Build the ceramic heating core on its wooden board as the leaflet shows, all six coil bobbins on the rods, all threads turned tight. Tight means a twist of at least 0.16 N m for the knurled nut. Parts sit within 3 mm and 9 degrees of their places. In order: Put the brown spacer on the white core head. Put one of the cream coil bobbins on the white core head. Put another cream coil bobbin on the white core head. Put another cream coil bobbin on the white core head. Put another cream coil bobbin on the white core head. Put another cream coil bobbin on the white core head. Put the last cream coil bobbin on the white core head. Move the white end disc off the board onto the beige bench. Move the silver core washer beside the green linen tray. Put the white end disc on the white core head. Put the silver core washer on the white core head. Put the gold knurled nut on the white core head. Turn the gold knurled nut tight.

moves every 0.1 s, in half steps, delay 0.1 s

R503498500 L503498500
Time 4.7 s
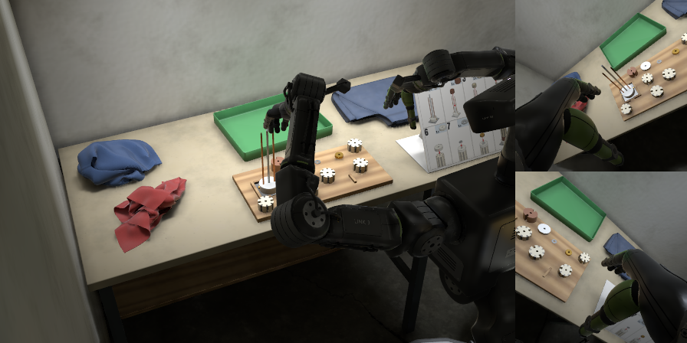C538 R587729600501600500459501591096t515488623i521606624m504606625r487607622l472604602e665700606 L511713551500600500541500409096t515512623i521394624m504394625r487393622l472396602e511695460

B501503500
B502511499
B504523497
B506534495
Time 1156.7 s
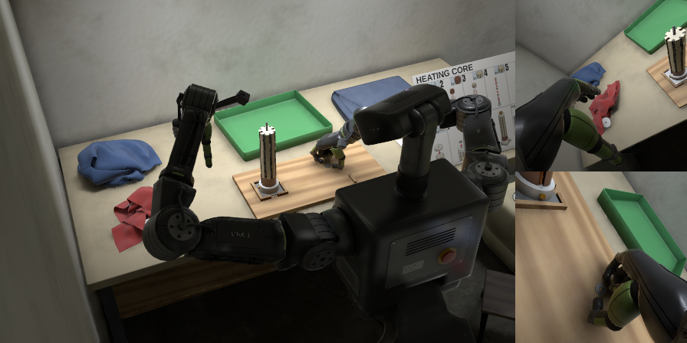C538 R542791624500600500417500555018t517524607i517570607m506543574r490540566l479539560e636728595 L456713544500600500537500407096t515512623i521394624m504394625r487393622l472396602e451694451

Rt500505500i500495501
hold
Ri501495500
Ri501494500
Ri501494500
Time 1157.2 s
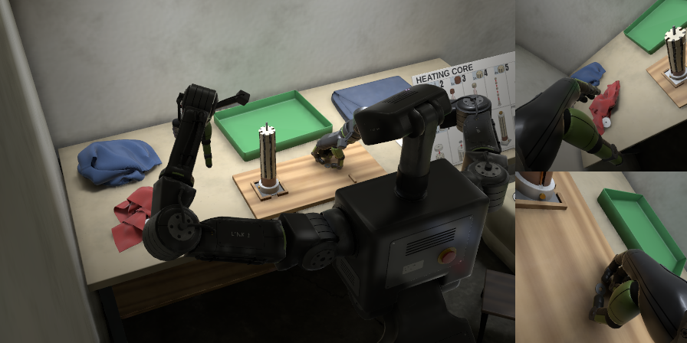C538 R542791624500600500417500555011t517528607i518565608m506543574r490540566l479539560e636728595 L456713544500600500537500407096t515512623i521394624m504394625r487393622l472396602e451694451

Rt500497500
Rt500496500i500494500
Ri500494500
Ri501494500
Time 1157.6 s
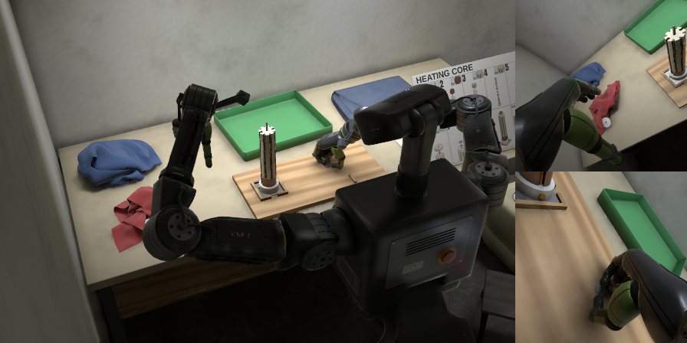C538 R542791624500600500417500555010t517526607i518558609m506543574r490540566l479539560e636728595 L456713544500600500537500407096t515512623i521394624m504394625r487393622l472396602e451694451

Ri501494499
Rt500503499i500498498
Rt501506498i501497497m500500498r500501498l500500498
Rt500505500i500498500m500501501r500500501l501500500
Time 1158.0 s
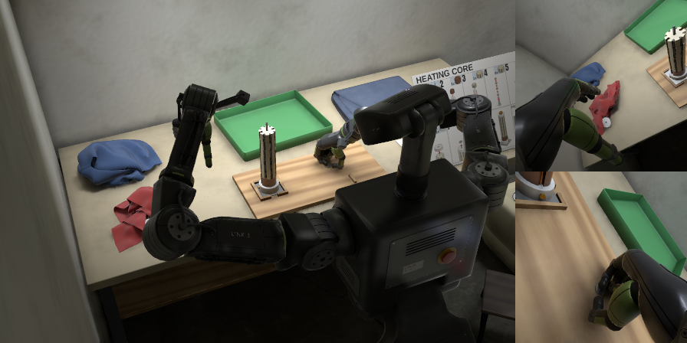C538 R542791624500600500417500555006t517527606i519553607m506543574r490540566l479539560e636728595 L456713544500600500537500407096t515512623i521394624m504394625r487393622l472396602e451694451

Rt500504500l500500501
Rt500504501l500500501
Rt500505500
Rt500505500
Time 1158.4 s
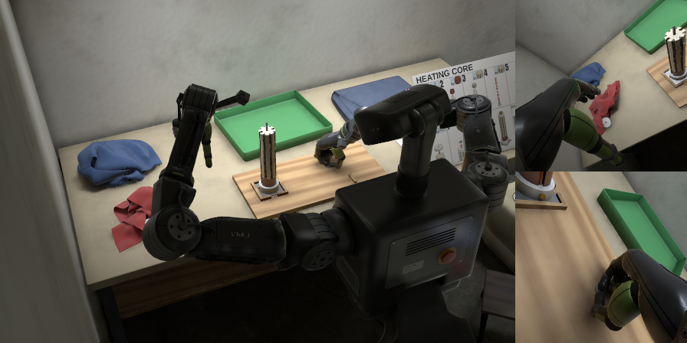C538 R542791624500600500417500555000t517533606i519551608m506544574r490540566l479539560e636728595 L456713544500600500537500407096t515512623i521394624m504394625r487393622l472396602e451694451

Rt500505500
Rt500505500
Rt500505500
Rt500505500
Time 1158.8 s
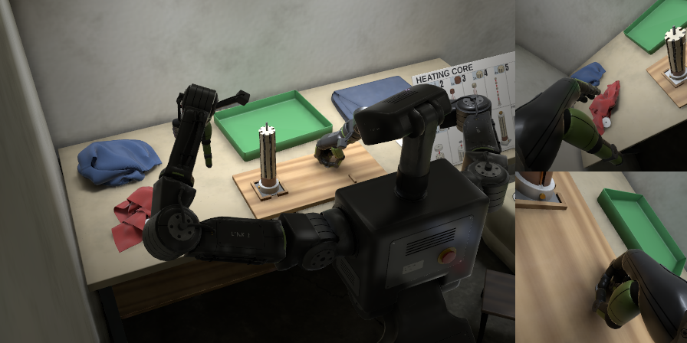C538 R542791624500600500417500555000t517539607i519551608m506544574r490540566l479539560e636728595 L456713544500600500537500407096t515512623i521394624m504394625r487393622l472396602e451694451

Rt500501499i500499499
Rt501502498i501497498m500500498r500501498l500500498
R503492500t500500498i500499498r500500498
R503480500t500494501i499507500m500500499r500500499l500500499
R501468498t500488501i498516500m500500501r500500501l500500501
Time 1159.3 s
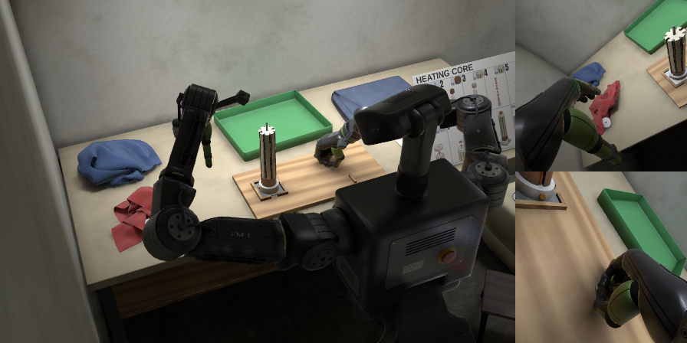C538 R542790624500600500417500555000t517539606i519551607m507544573r490540565l478539558e636728595 L456713544500600500537500407096t515512623i521394624m504394625r487393622l472396602e451694451

R502462497t500487501i498517500
R504462498t500490500
R503464500t500493501i499506500
R503474500t500497499
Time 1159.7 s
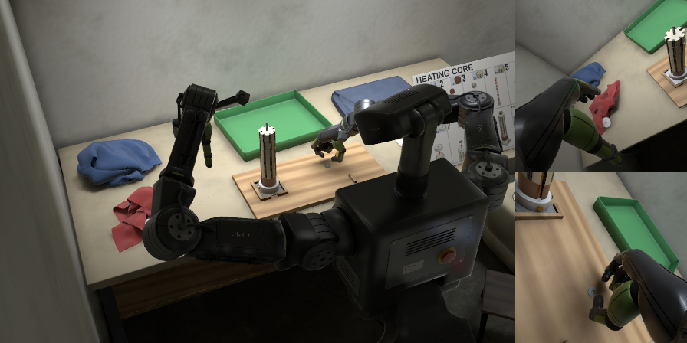C538 R542783624500600500417500555016t517526607i517569607m506544574r490540566l478539559e637724595 L456713543500600500537500407096t515512623i521394624m504394625r487393622l472396602e451694451

R503486500
hold
R501498498
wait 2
R503516500
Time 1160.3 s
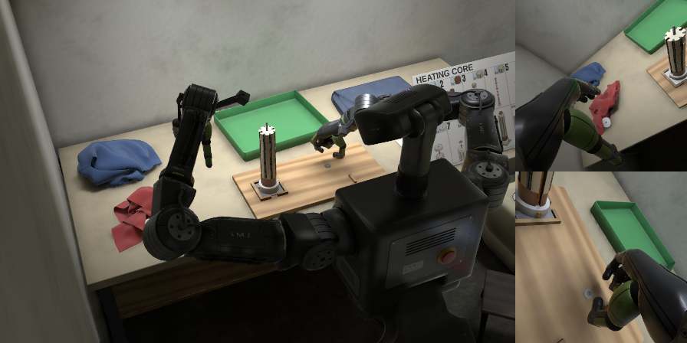C538 R542780624500600500417500555018t517524606i517570608m506544574r490540566l478539559e637724595 L456713544500600500537500407096t515512623i521394624m504394625r487393622l472396602e451694451

R501534498
R501542498e493516502
R501538498e496512502
R501528498
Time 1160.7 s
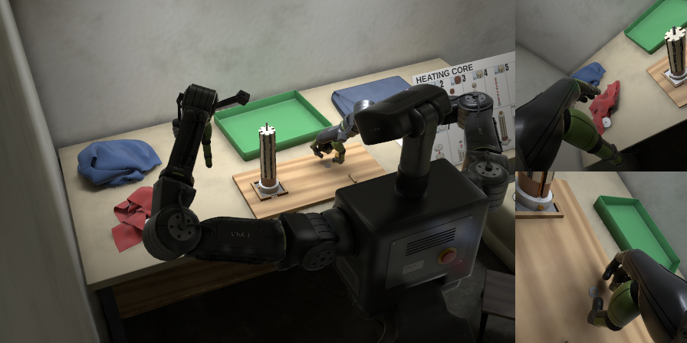C538 R542787624500600500417500555018t517524606i517570608m506544574r490540566l478539559e636727595 L456713544500600500537500407096t515512623i521394624m504394625r487393622l472396602e451693451

R503520500
R503506500
hold
hold
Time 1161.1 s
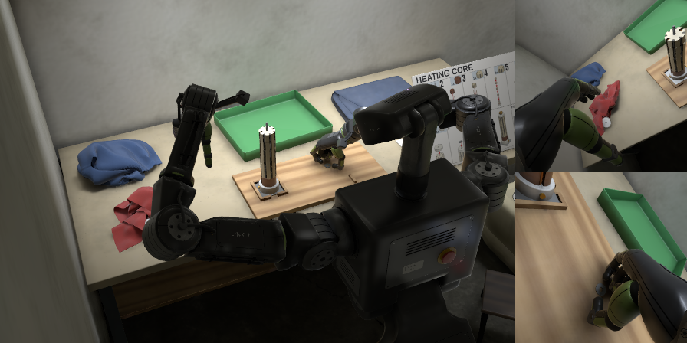C538 R542791624500600500417500555018t517524606i517570608m506544574r490540566l478539559e636728595 L456713544500600500537500407096t515512623i521394624m504394625r487393622l472396602e451694451

hold
Rt500504500i501495500
hold
hold
Rt500502500i500495500
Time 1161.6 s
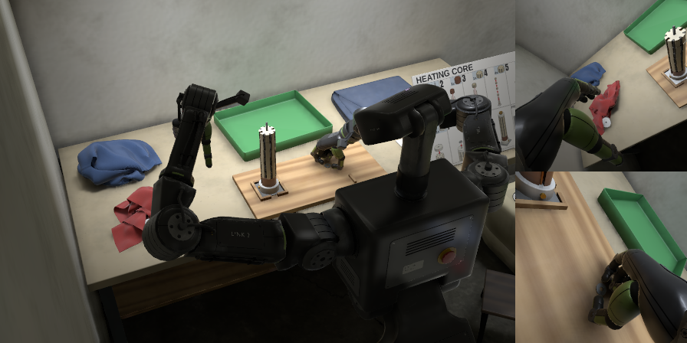C538 R542791624500600500417500555013t517527606i518566608m506544574r490540566l478539559e636728595 L456713544500600500537500407096t515512623i521394624m504394625r487393622l472396602e451694451

Rt500502500i500495500
Rt499497500i500495500
Rt500496500i501495500
Ri501495500
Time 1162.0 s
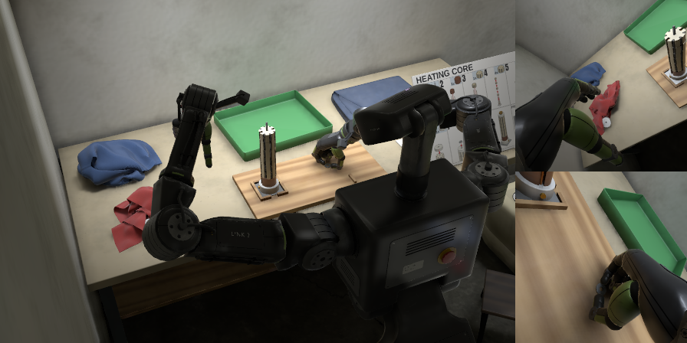C538 R542791624500600500417500555010t517527606i518561608m507544574r490540566l478539559e636728595 L456713544500600500537500407096t515512623i521394624m504394625r487393622l472396602e451694451

Ri500495500
R501498498i500495500
Ri501495500
Ri501495500
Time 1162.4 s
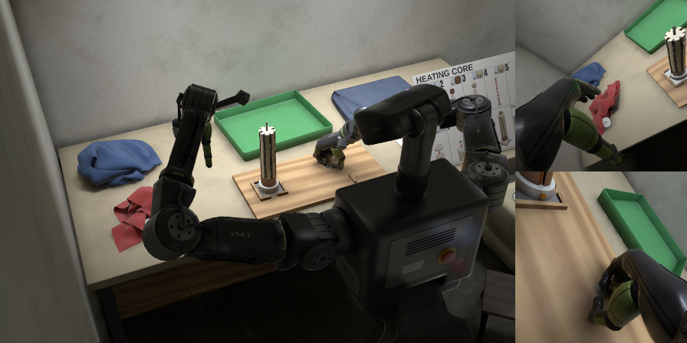C538 R542791624500600500417500555010t517525606i519554608m507544574r490540566l478539559e636728595 L456713544500600500537500407096t515512623i521394624m504394625r487393622l472396602e451694451

Rt500502500i500499499
Rt500505499i500498498m500500497r500500497l501500498
Rt500506499i500498498
Rm500500497l501501497
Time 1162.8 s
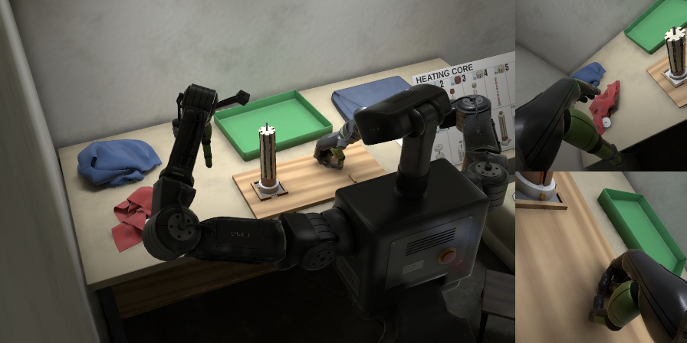C538 R542791624500600500417500555004t517529605i519551606m507544572r491540564l479539558e636728595 L456713544500600500537500407096t515512623i521394624m504394625r487393622l472396602e451694451

Rt500504501i500500502m500499502r500500502l500500502
Rt500504501
Rt500504501
Rt500505500
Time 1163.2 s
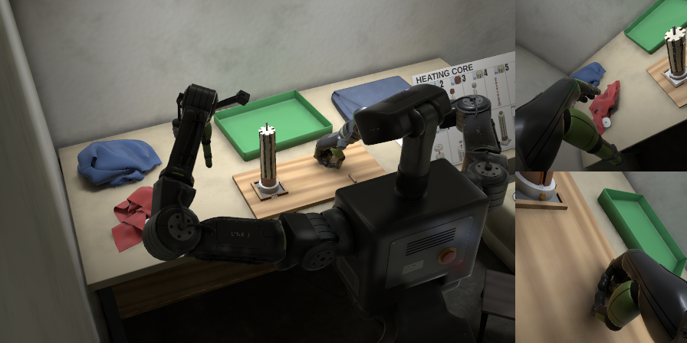C538 R542791624500600500417500555000t517533606i519551608m507543573r491540565l479539559e636728595 L456713544500600500537500407096t515512623i521394624m504394625r487393622l472396602e451694451

Rt500505500
Rt500505500
Rt500505500
Rt500505500
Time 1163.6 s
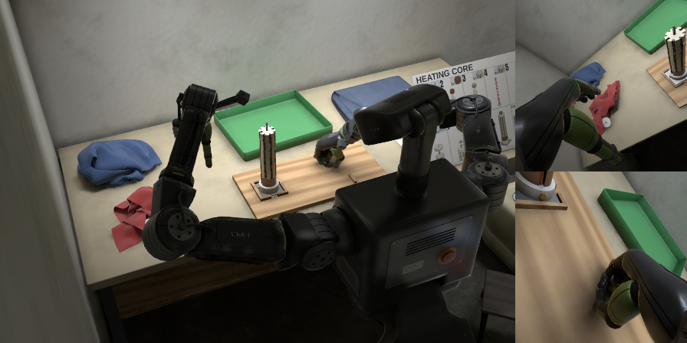C538 R542791624500600500417500555000t517539607i519551608m507543574r491540566l479539560e636728595 L456713543500600500537500407096t515512623i521394624m504394625r487393622l472396602e451694451

Rt500501499i500498499
R503492500t500499499i500500499
R503480500t500493500i499507500
R503468500t500487501i498516500
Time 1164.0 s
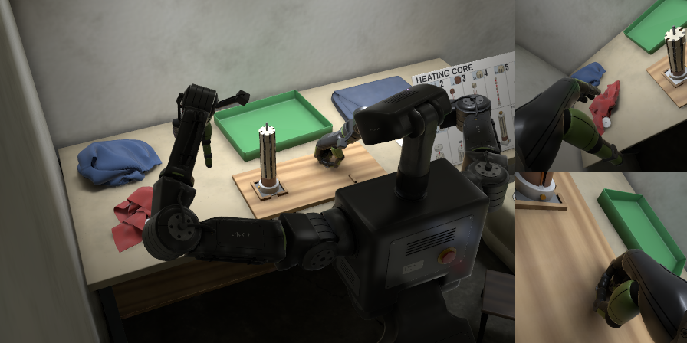C538 R542790624500600500417500555000t517538606i519553608m507543574r491540566l479539560e636728595 L456713544500600500537500407096t515512623i521394624m504394625r487393622l472396602e451694451

R501462498t500486500i498517500
R501462498
R503464500
R503474500t500498500
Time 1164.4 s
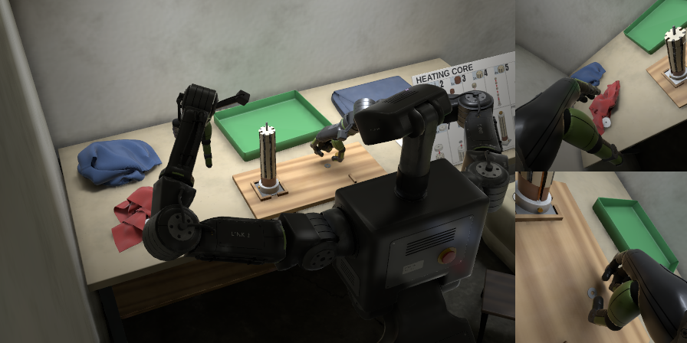C538 R542782624500600500417500555017t517525606i517569608m507543574r491540566l479539560e636724595 L456713543500600500537500407096t515512623i521394624m504394625r487393622l472396602e451694451

R503486500
hold
hold
R501516498
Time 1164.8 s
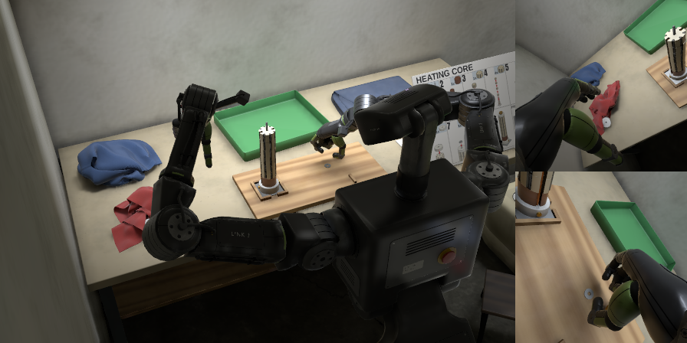C538 R542781624500600500417500555018t517524607i517570608m507543574r491540566l479539560e636724595 L456713544500600500537500407096t515512623i521394624m504394625r487393622l472396602e451694451

R501532498
R501540498e493516502
R501536498e493514502
R501528498e497510500
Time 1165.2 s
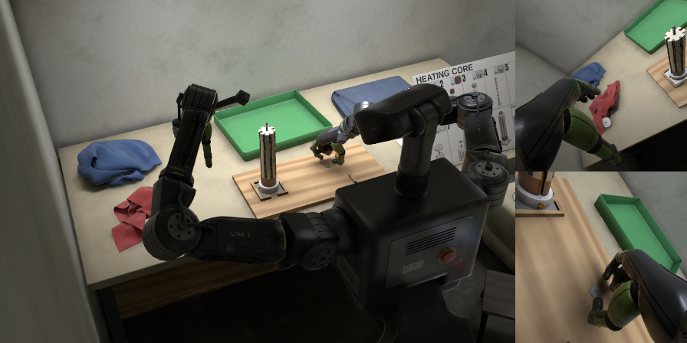C538 R541788624500600500417500555018t517524607i517570608m507543574r491540566l479539560e636727595 L456713544500600500537500407096t515512623i521394624m504394625r487393622l472396602e451693451

R504520498
R503506500
hold
hold
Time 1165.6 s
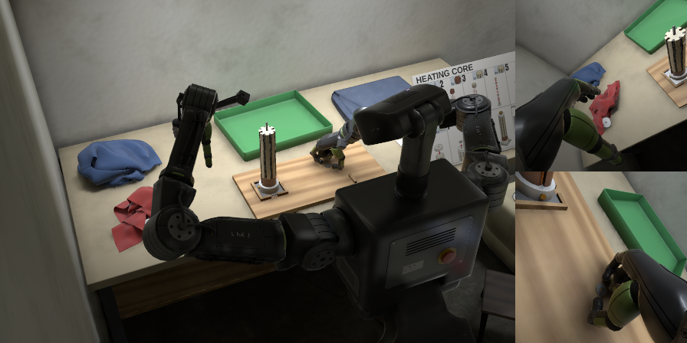C538 R542791624500600500417500555018t517524607i517570608m507543574r491540566l479539560e635728596 L456713544500600500537500407096t515512623i521394624m504394625r487393622l472396602e451694451

hold
Rt500505500i500495500
hold
Ri500495500
Ri500495500
Rt500501500i500495500
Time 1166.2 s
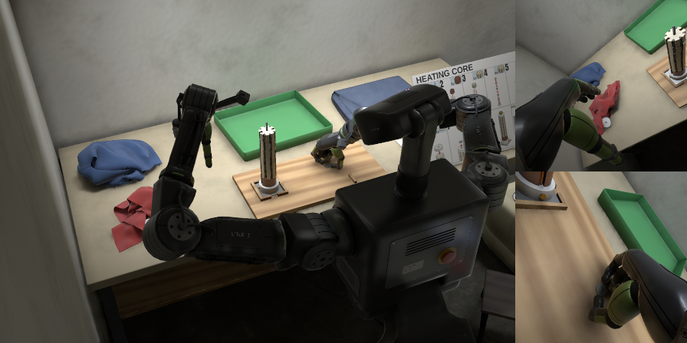C538 R542791624500600500417500555011t517528607i517565608m507543574r491540566l479539560e635728595 L456713544500600500537500407096t515512623i521394624m504394625r487393622l472396602e451694451

Rt500497500i501495500
Ri501495500
Ri501495500
Ri500495500
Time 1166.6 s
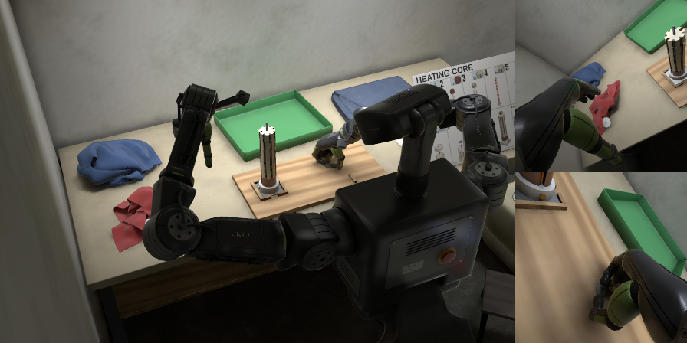C538 R542791624500600500417500555010t517527607i518559608m507543574r491540566l479539560e635728596 L456713544500600500537500407096t515512623i521394624m504394625r487393622l472396602e451694451

Ri500495500
Ri501495500
Rt500503499i500498499l500500499
Rt501506499i501497498m500500497r499500497l500500497
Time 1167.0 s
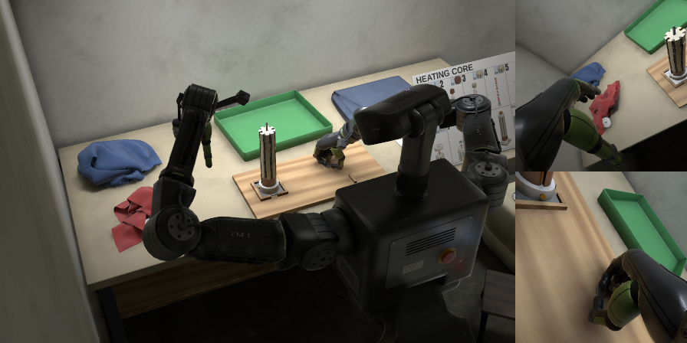C538 R542791624500600500417500555008t517526607i519554608m507543574r491540566l479539560e635728596 L456713544500600500537500407096t515512623i521394624m504394625r487393622l472396602e451694451

Rl501500497
Rt500504500i500499500m499500501r500500501l500500501
Rt500504500
Rt500504500
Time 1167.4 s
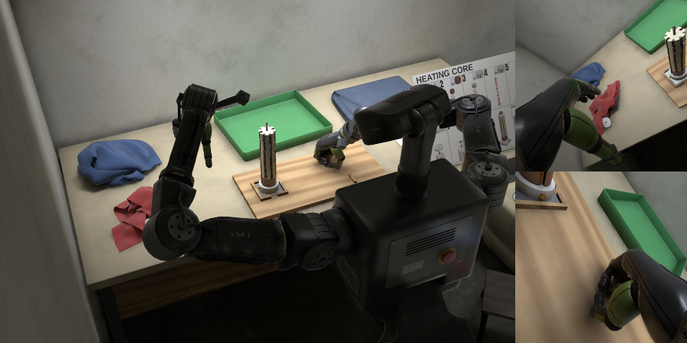C538 R542791624500600500417500555000t518532606i520551607m506543572r490540565l479539558e635728596 L456713544500600500537500407096t515512623i521394624m504394625r487393622l472396602e451694451

Rt500505500m500501501
Rt500505500
Rt500505500
Rt500504500
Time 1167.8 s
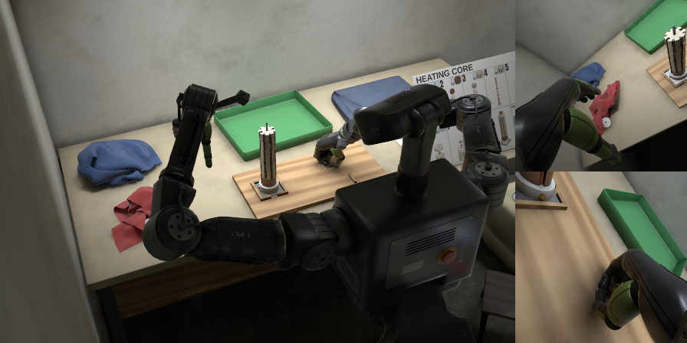C538 R542791624500600500417500555000t518538606i519552607m506543574r490540566l478539560e635728596 L456713544500600500537500407096t515512623i521394624m504394625r487393622l472396602e451694451

Rt500504500i500499500
Rt500500499i500499500
Rt500502499i500497499m500500499r500500498l501500499
Rm500500497r500500497l501500497
R501492498t500501499i500499499m500500498r500500498l501500498
R501480498t500494501i499507500
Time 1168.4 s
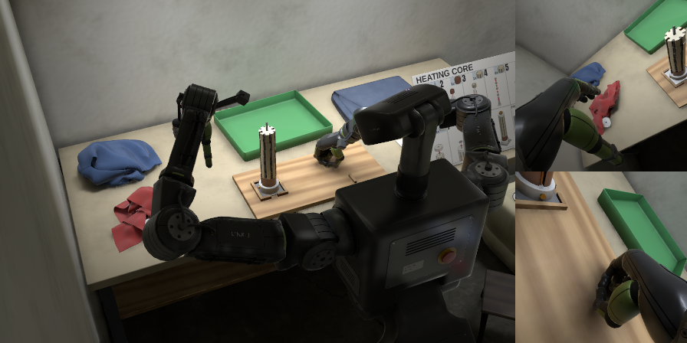C538 R542791624500600500417500555000t518540606i519551608m506544572r490540564l479539558e635728595 L456713544500600500537500407096t515512623i521394624m504394625r487393622l472396602e451694451

R501468498t499488501i498516500m500500502r500500502l500500502
R504462498t499487501i498517500
R504460498t500490501m500500502
R503464500t500493501
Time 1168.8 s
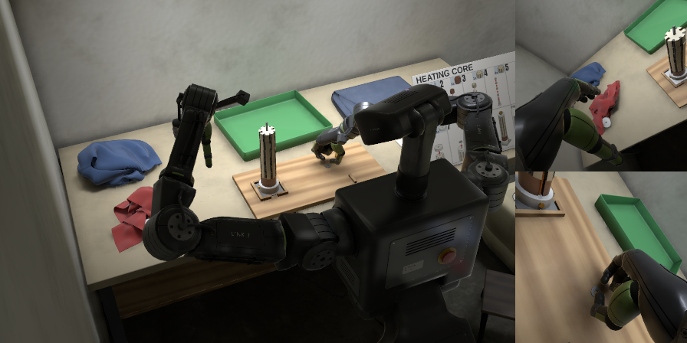C538 R541786624500600500417500555009t517530607i518565608m506544573r490540565l479539559e636726595 L456713544500600500537500407096t515512623i521394624m504394625r487393622l472396602e451694451

R503474500t500497499i500502500
R503486500
hold
hold
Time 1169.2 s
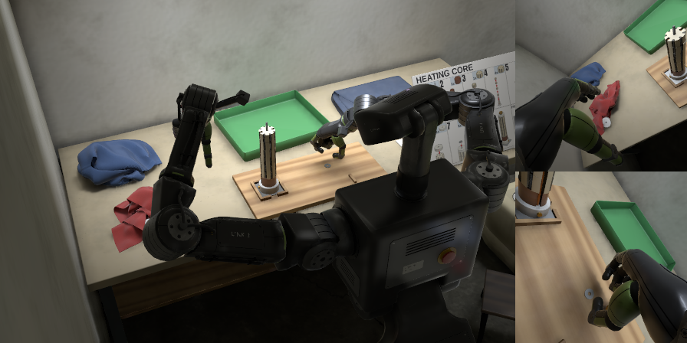C538 R542780624500600500417500555018t517524606i517570608m506544574r490540566l479539559e636724595 L456713543500600500537500407096t515512623i521394624m504394625r487393622l472396602e451694451

R501516498
R501532498
R503540500
R503538500
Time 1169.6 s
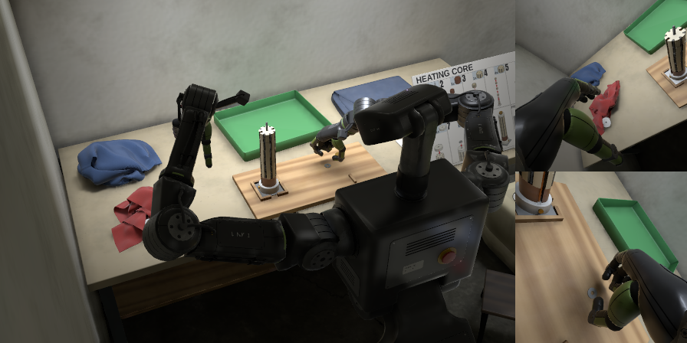C538 R541785624500600500417500555018t517524606i517570608m506544574r490540566l479539559e636727595 L456713543500600500537500407096t515512623i521394624m504394625r487393622l472396602e451694451

R503530500
R503518500e500502500
R503508500
R501500498
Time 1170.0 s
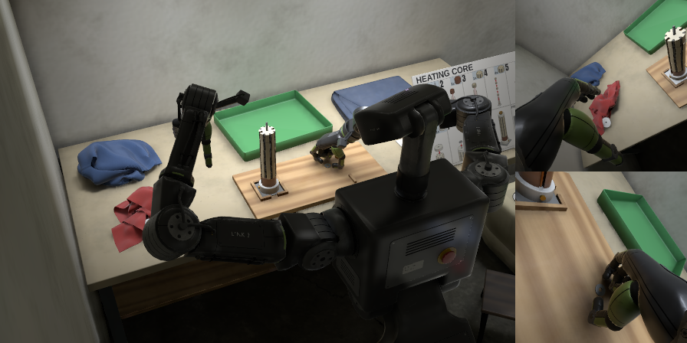C538 R542791624500600500417500555018t517524606i517570608m506544574r490540566l479539559e636728595 L456713544500600500537500407096t515512623i521394624m504394625r487393622l472396602e451693451

hold
hold
Rt500505500i500495500
hold
Rt501504500
